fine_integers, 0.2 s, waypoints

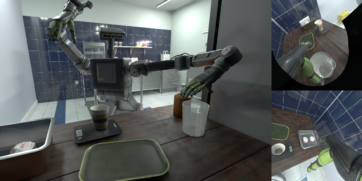R 454 10 1173, 0 0 -100, 100 0 0, 96, tips 15 -12 123, 21 106 124, 4 106 125, -13 107 122, -28 104 102. L 300 617 911, -19 -15 -97, -61 80 0, 96, tips 15 36 106, 21 -130 107, 4 -130 108, -13 -131 104, -30 -123 85. Camera 1011 562 1087, -92 -33 -22, -34 94 0
45359,961,117261,-22206,-22220,34,9600,1492,-1201,12307,2112,10562,12425,393,10631,12533,-1256,10666,12164,-2815,10434,10224,29955,61706,91135,9308,-27578,1189,9600,1546,3609,10608,2099,-13007,10735,382,-12995,10819,-1274,-13087,10410,-3048,-12343,8541

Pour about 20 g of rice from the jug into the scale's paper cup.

45373,968,117251,-22203,-22218,21,9600,1492,-1200,12307,2113,10562,12425,393,10631,12533,-1256,10666,12164,-2815,10434,10224,29929,61705,91026,9306,-27578,1194,9600,1496,3579,10676,2095,-13009,10731,391,-12922,10879,-1265,-13037,10405,-3102,-12476,8354
